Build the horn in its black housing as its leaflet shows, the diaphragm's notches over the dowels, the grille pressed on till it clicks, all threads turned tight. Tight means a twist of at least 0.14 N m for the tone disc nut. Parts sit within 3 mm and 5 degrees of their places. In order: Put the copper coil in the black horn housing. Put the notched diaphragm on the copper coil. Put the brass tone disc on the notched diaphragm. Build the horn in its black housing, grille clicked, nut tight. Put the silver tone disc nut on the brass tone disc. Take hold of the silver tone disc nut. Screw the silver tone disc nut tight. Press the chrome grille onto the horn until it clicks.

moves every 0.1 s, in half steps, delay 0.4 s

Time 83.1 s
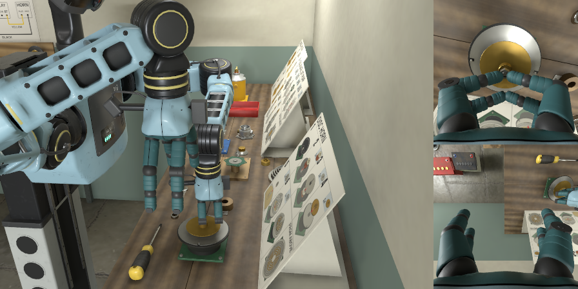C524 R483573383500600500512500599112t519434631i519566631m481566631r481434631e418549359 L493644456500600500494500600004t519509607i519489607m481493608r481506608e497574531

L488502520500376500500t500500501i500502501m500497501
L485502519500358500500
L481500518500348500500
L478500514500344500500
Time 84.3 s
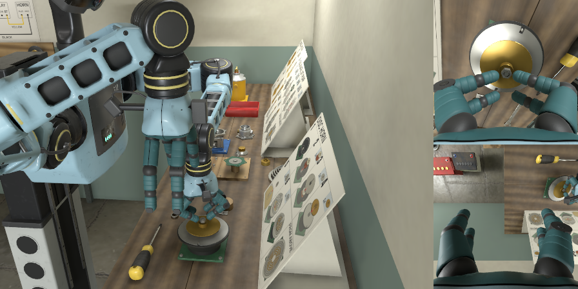C524 R483573383500600500512500599112t519434631i519566631m481566631r481434631e418549359 L487644460500600501406500467017t519517609i519483609m481483609r481517609e498575535

L496498478499344498500
L500498477499344498500
L504498479499344498500
L508500481500344500500
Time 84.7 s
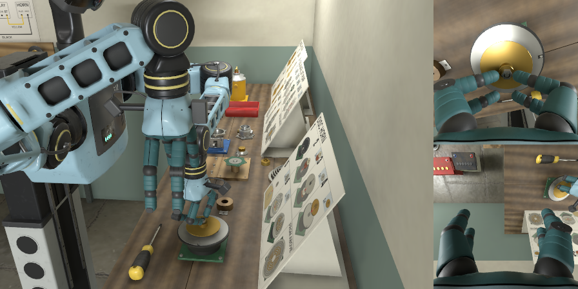C524 R483573383500600500512500599112t519434631i519566631m481566631r481434631e418549359 L484644457499600501465500406017t519517609i519483609m481483609r481517609e497577532

L513500485500344500500
L519500488500344500500
L521500491500344500500
L523500497500344500500
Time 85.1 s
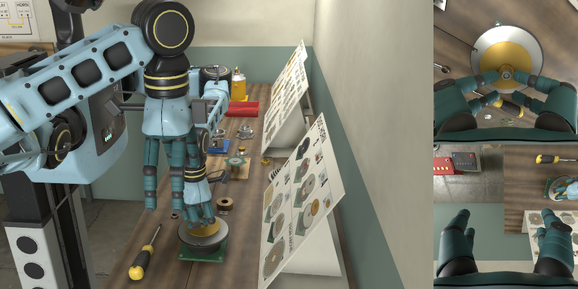C524 R483573383500600500512500599112t519434631i519566631m481566631r481434631e418549359 L484644454500600500548500412017t519517609i519483609m481483609r481517609e497578529

L522498503499348498500
L519498505499370498500
L513498507500398500500
L508500507500436500500
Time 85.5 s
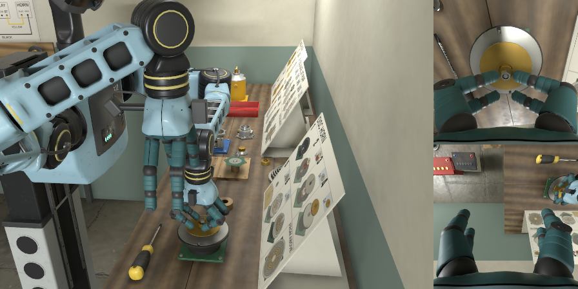C524 R483573383500600500512500599112t519434631i519566631m481566631r481434631e418549359 L487644451499600500598501480017t519517609i519483609m481483609r481517609e496580527

hold
hold
hold
hold
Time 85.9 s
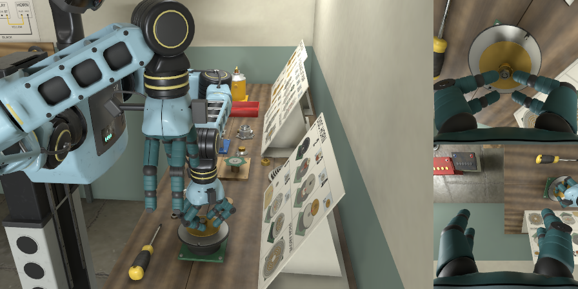C524 R483573383500600500512500599112t519434631i519566631m481566631r481434631e418549359 L491644452500600500588500547017t519517609i519483609m481483609r481517609e496581528

hold
L498498501t500495500i500505500m500505500r500495500
hold
Lt500495500m500505500r500495500
Lt500495500i500499500m500505500r500495500
Lt500500499m500505500r500495500
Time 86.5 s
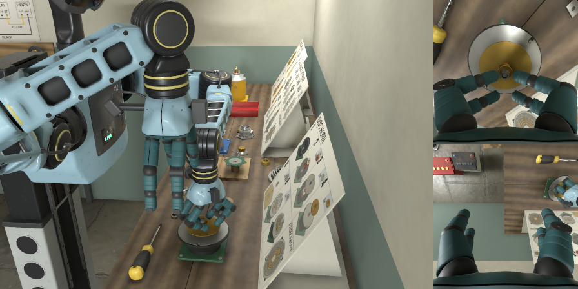C524 R483573383500600500512500599112t519434631i519566631m481566631r481434631e418549359 L491644452500600500584500555017t519517609i519483609m481483609r481517609e496581528

Lt500501500m500505500r500495500
Lm500505500r500495500
Lt500496498i500506497m500504497r500496497
Lt500488491i500517487m500514487r500486487
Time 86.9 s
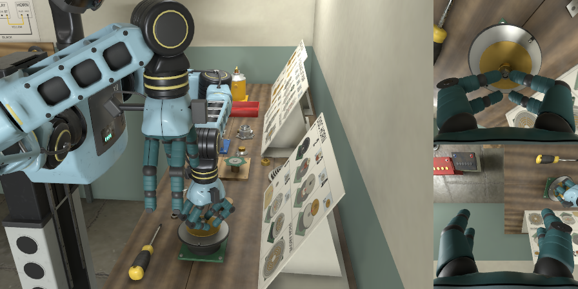C524 R483573383500600500512500599112t519434631i519566631m481566631r481434631e418549359 L491644452500600500584500555009t519511610i519486609m481489609r481511609e496581528

Lt500483484i500524476m500521475r500479475
L497500502500504500500t500487488i500519482m500519479r500481479
L493500501500526500500t500486488i500520481m500519480r500481480
L489500499500556500500
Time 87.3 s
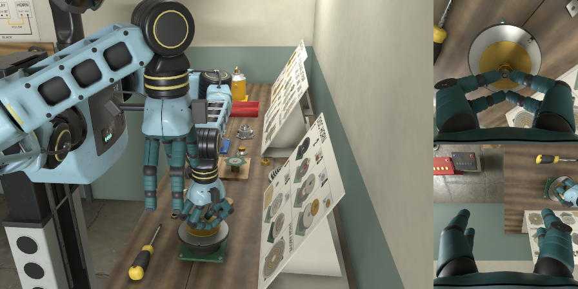C524 R483573383500600500512500599112t519434631i519566631m481566631r481434631e418549359 L491644452500600500584500555010t519512609i519486609m481494609r481507609e496581528

L483500498500594500500t500485487i500521480m500519480r500480479
L479502499500624500500i500521479m500519479r500480478
L475502504499644498500
L473502508497654500500t500485486i500522478m500520478r500480477
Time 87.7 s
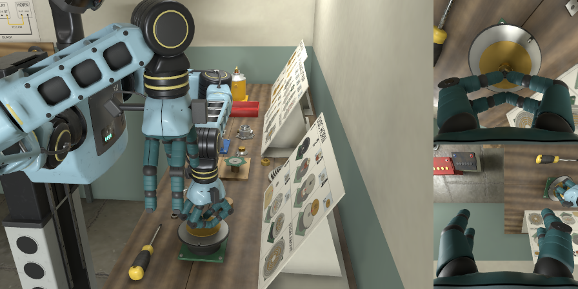C524 R483573383500600500512500599112t519434631i519566631m481566631r481434631e418549359 L491644452500600500586500552003t519509607i519489607m481496606r481505606e496581528

L475502514498656501500
R498498504 L476502518500658500500t500484485i500522477m500521477r500479476
L480502523500658500500i500523476m500521476r500479475
L485502527500658500500
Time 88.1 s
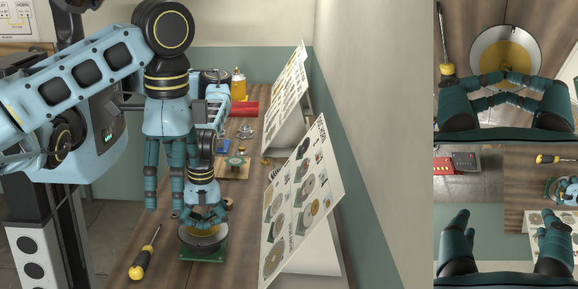C524 R483573383500600500512500599112t519434631i519566631m481566631r481434631e418549359 L488644451500600500600500495003t519509607i519489607m481496606r481505606e496580527

L490502530500658500500
L496502531500658500500
L502502532500658500500
L508502529501658502500
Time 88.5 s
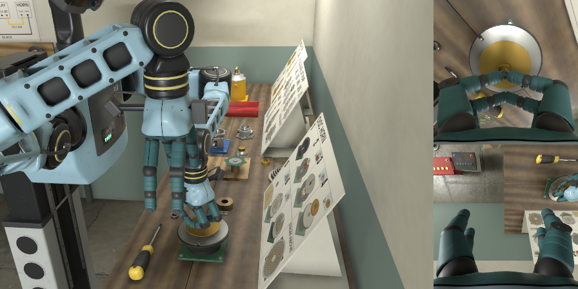C524 R483573383500600500512500599112t519434631i519566631m481566631r481434631e418549359 L485644452500600500560500420003t519509607i519489607m481496606r481505606e496579528

L512502529501656502500
L517502525501656502500
L520502520500656500500
L524502514500658500500
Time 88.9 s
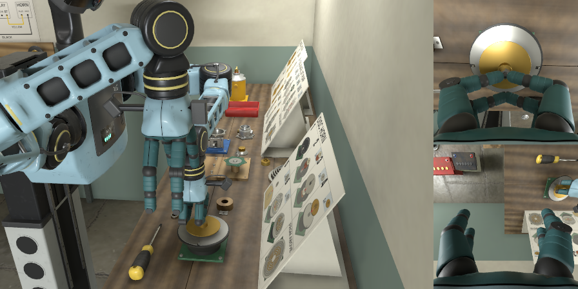C524 R483573383500600500512500599112t519434631i519566631m481566631r481434631e418549359 L484644456501600500478501403003t519509608i519490607m481496606r481505606e497577531

L526502510500658500500
L526502505500658500500
L524502499500658500500
L524502494500658500500
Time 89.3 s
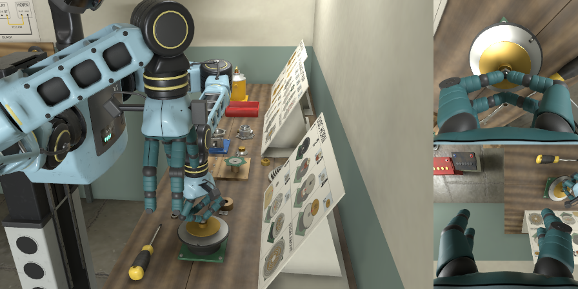C524 R483573383500600500512500599112t519434631i519566631m481566631r481434631e418549359 L486644459500600500411501454003t519509608i519490607m481496606r481505606e498575534

L520502490500658500500
L516502485502654499500
L512502486500630497500
L507502489499602498500
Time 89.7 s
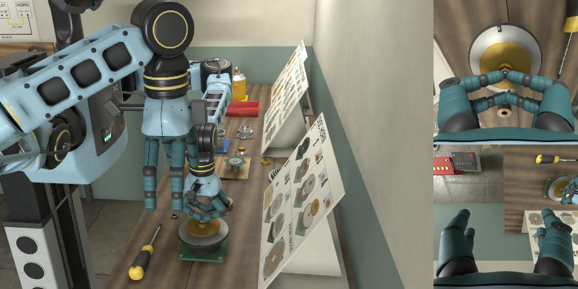C524 R483573383500600500512500599112t519434631i519566631m481566631r481434631e418549359 L490644460500600500408500539003t519509608i519490607m481496606r481505606e498575535

L504502495500564500500
L502502499500534500500
hold
hold
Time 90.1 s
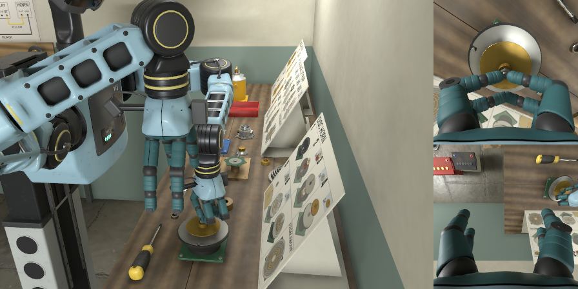C524 R483573383500600500512500599112t519434631i519566631m481566631r481434631e418549359 L492644457500600500467500594003t519509608i519489607m481496606r481505606e497575532

hold
hold
Lt500487488i500519482m500517482r500482482
L501500504t500495497i500507495m500507495r500493495
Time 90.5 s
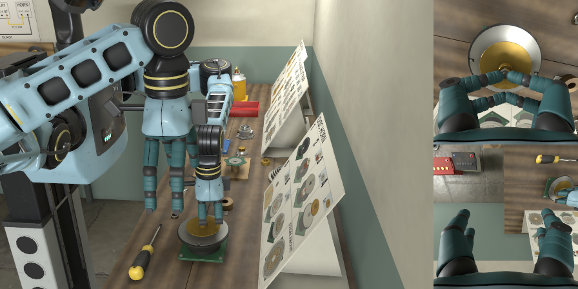C524 R483573383500600500512500599112t519434631i519566631m481566631r481434631e418549359 L493644456500600500494500600003t519509608i519489607m481496606r481505606e497575531

L501500504500496500500t500501500i500499500m500499500r500501500
L502500506500488500500t500503500i500497500m500497500r500503500
L500500510500464497500t500506500i500494500m500495499r500505499
L497500512500438497500t500508501i500491501m500491500r500509500
L492500516500404500500t500505501i500491501m500491501r500508501
L488500520500376500500i500497501m500493502
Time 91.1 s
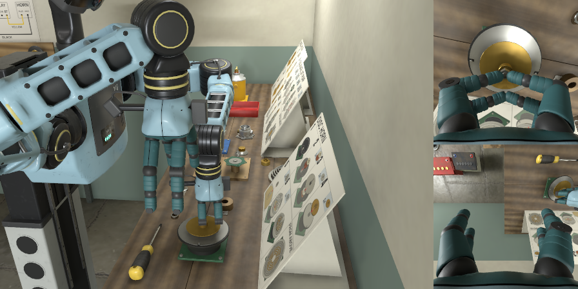C524 R483573383500600500512500599112t519434631i519566631m481566631r481434631e418549359 L493644456500600500494500600004t519509607i519489607m481494607r481506608e497575531

L485500519500356500500i500501501r500503501
L481498518500348500500i500503501r500502501
L478498514500344500500e501498504
L475498510500344500500
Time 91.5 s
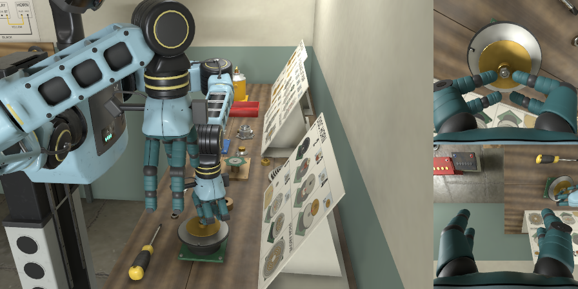C524 R483573383500600500512500599112t519434631i519566631m481566631r481434631e418549359 L492644458500600500458500591020t519517608i519480608m481486608r481515608e497575533

L474500505500344500500
L473500498500344500500
L475500494500344500500
L477500490500344500500
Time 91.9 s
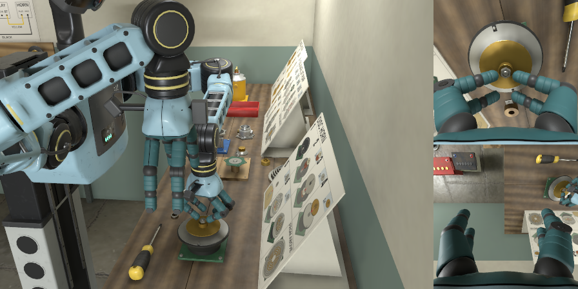C524 R483573383500600500512500599112t519434631i519566631m481566631r481434631e418549359 L490644460500600500405500530018t519517608i519483609m481483609r481517609e498575535

L481498485500344500500
L485498481500342500500
L488498479500342500500
L494500479499344498500
